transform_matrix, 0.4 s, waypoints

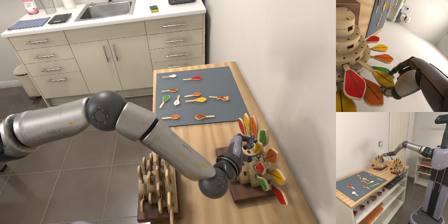R 267 -774 179, 41 -85 -34, 91 35 22, 20, tips 13 17 104, 12 61 105, 6 37 55, -9 35 49. Base. Camera -177 -675 712, 70 24 -67, 23 -97 -11
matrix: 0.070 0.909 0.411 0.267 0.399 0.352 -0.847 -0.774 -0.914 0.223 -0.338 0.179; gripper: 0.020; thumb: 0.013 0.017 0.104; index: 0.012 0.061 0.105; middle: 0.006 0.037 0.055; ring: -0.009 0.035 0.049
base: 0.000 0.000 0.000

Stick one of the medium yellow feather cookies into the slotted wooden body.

matrix: 0.070 0.909 0.411 0.269 0.399 0.352 -0.847 -0.773 -0.914 0.223 -0.338 0.179; gripper: 0.004; thumb: 0.013 0.022 0.103; index: 0.013 0.054 0.104
